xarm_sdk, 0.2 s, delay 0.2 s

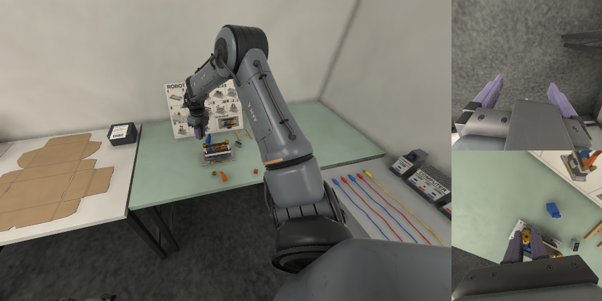R 360 -721 919, 0 -1 -100, -49 -87 0, 20. L 488 -49 775, 0 0 -100, 0 -100 0, 94. Base. Head -84 44. Camera 169 -82 1447, 8 -72 -69, -99 -10 0
right.set_servo_cartesian([360.0, -721.4, 919.1, 179.8, -0.4, -29.1])
right.set_gripper_position(178)
left.set_servo_cartesian([487.6, -49.2, 774.6, 180.0, 0.0, 0.0])
left.set_gripper_position(850)
base.move(0.0, 0.0, 0.0)
head.move(-84.0, 43.9)

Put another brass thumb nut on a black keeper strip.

right.set_servo_cartesian([347.2, -698.0, 925.3, 180.1, -0.2, 18.8])
right.set_gripper_position(4)
left.set_servo_cartesian([487.5, -49.1, 774.7, 180.0, 0.0, 0.0])
